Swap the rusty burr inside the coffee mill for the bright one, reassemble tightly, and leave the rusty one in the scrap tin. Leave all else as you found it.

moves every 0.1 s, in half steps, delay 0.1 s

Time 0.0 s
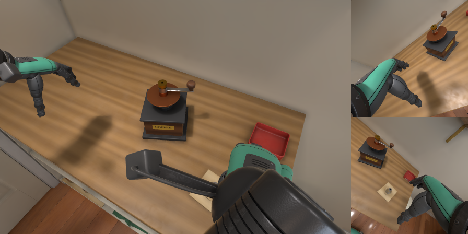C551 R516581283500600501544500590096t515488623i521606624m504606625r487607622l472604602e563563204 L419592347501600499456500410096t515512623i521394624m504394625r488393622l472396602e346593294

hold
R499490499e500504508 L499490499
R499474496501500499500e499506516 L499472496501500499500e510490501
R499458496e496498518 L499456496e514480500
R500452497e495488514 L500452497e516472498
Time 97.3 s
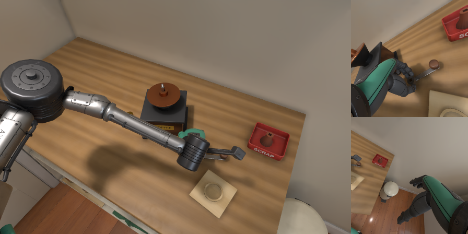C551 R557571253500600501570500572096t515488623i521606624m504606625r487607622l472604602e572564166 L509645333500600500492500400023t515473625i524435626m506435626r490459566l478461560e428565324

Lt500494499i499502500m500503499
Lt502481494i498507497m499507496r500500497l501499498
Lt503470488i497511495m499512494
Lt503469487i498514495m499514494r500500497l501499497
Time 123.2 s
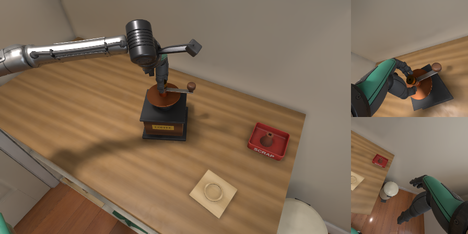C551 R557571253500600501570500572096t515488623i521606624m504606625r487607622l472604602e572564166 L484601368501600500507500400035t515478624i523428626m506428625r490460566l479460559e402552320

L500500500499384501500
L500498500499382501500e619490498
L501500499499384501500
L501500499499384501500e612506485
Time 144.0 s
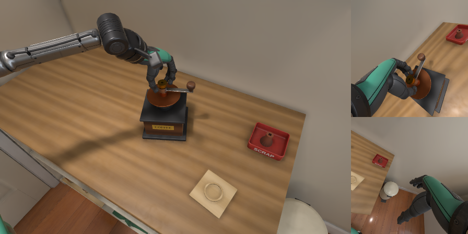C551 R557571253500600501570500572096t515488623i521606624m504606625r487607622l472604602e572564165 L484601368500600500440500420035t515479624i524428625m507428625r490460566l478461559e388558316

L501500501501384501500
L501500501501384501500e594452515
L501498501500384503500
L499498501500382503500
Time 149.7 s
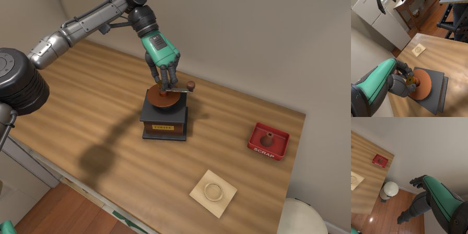C551 R557571253500600501570500572096t515488623i521606624m504606625r487607622l472604602e572564166 L484601368500600500434500575022t516472624i524435626m505434626r490457556l478458551e420559324

L500498500501544501500m500501500
L500498500501546501500t499498500i500502500
L500500500499538501500
L499500499499522501500m500502499
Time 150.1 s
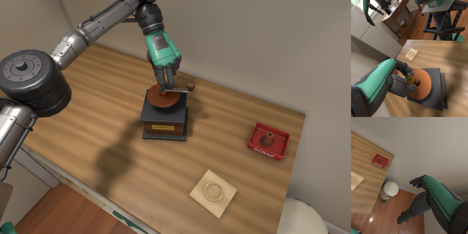C551 R557571253500600501570500572096t515488623i521606624m504606625r487607622l472604602e572564166 L484601368500600500456500590023t515472624i524434626m505434626r490457556l478458551e431560323

Lt499498499i499503499
Lt499497499m500502499
hold
L500498500t500496499
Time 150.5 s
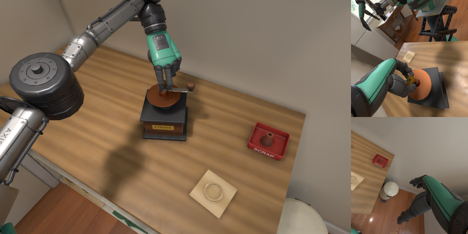C551 R557571253500600501570500572096t515488623i521606624m504606625r487607622l472604602e572564166 L484601368500600500462500593022t514472624i524435625m505434625r490457556l478458551e438560322

hold
hold
Lt500500499i500499499m500498499
L500498500500498500500t500507499i500492499m501491499r500501504l500501503
Lt501515499i500484499m501484499
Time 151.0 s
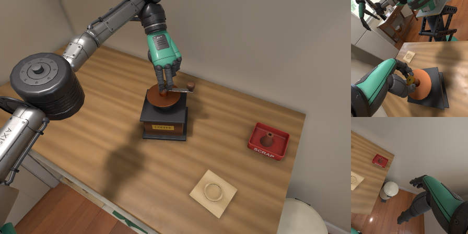C551 R557571253500600501570500572096t515488623i521606624m504606625r487607622l472604602e572564166 L484601368500600500462500593023t514472624i524434625m505433625r490457556l478458551e438560322

Lt501521500i499479500m501481500r500502507l501502506
L499498499t500515501i500486501m501488501l500501504
L499494499i500494501r500499503l500500503
L499480499500496500500r500500502l500500502
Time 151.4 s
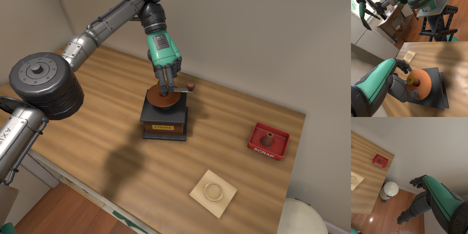C551 R557571253500600501570500572096t515488623i521606624m504606625r487607622l472604602e572564166 L483600368500600500461500592063t515492624i524413625m506414625r490459563l478460557e438560322

L500466497500490500500i500501500r500500502
L494458492501476499500t500499500
Re501500499 L490456482501460499500l500500501e395472507
L483456475500446500500r500501501e376474502
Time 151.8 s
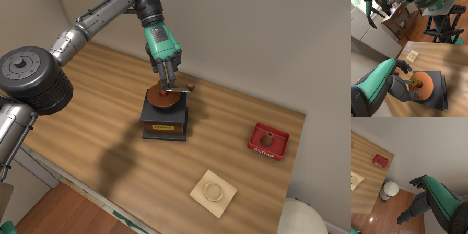C551 R557571253499600501570500572096t515488623i521606624m504606625r487607622l472604602e572564166 L483594367500600500451500587063t514492624i524415625m507414625r490459565l478460558e433558322

L481456468499436499500e368486492
L482458464500430497500l501501501e372494485
L482460461500426497500e379502478
L481470459499428499500e393512472
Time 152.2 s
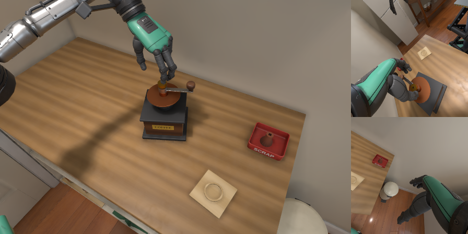C551 R557572253499600501570500572096t515488623i521606624m504606625r487607622l472604602e572564166 L479585360499600500414499551062t515492624i524415625m507414625r490460566l479461560e401554320

L480464461500430497500
L478478459499438499500
L480480461499448499500
L485490466497462500500
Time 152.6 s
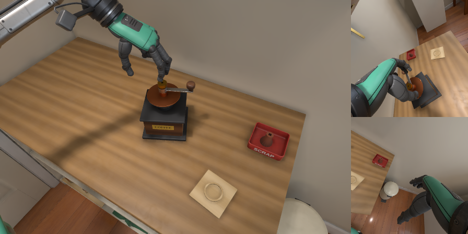C551 R557571253500600501570500572096t515488623i521606624m504606625r487607622l472604602e572564165 L475579353500600501401500513062t515492624i524415625m507414625r490460566l479461560e387557316

L488498475499476501500
L494502486500486500500
L497502494
hold
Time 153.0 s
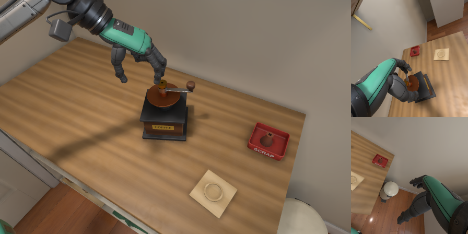C551 R557571253500600501570500572096t515488623i521606624m504606625r487607622l472604602e571564165 L473579348501600500400501497062t515492624i524415625m507414625r490460566l479461560e381561312

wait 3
L499500499
L499502499
hold
hold
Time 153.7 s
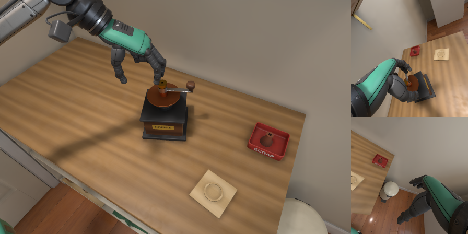C551 R557571253500600501570500572096t515488623i521606624m504606625r487607622l472604602e572564165 L473579348500600500400500497062t515492624i524415625m507414625r490460566l479461560e380561312

hold
hold
hold
hold
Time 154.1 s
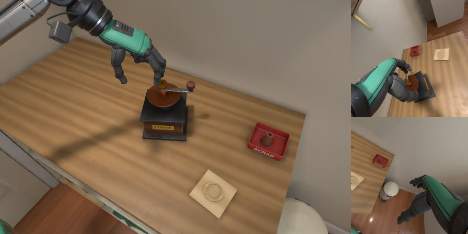C551 R557571253500600501570500572096t515488623i521606624m504606625r487607622l472604602e572564165 L473579348500600500400500497062t515492624i524415625m507414625r490460566l479461560e380561312

hold
hold
hold
hold
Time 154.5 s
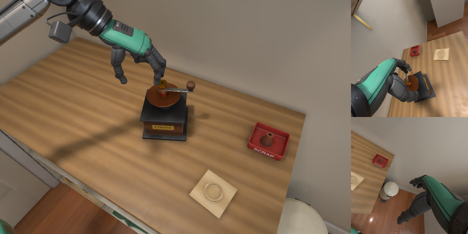C551 R557571253500600501570500572096t515488623i521606624m504606625r487607622l472604602e572564165 L473579348500600500400500497062t515492624i524415625m507414625r490460566l479461560e380561312

done
